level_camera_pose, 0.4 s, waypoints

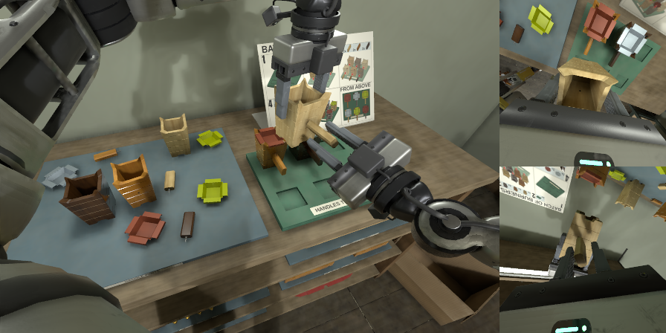R 129 248 323, -50 0 86, -73 54 -42, 32. L 94 226 391, -1 100 0, 87 1 50, 71. Base. Head 26 45. Camera 1340, 0 71 71, 100 0 0
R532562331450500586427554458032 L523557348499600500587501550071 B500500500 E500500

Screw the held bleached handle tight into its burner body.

R532562331450500586431559459000 L523556347499600500586501550061
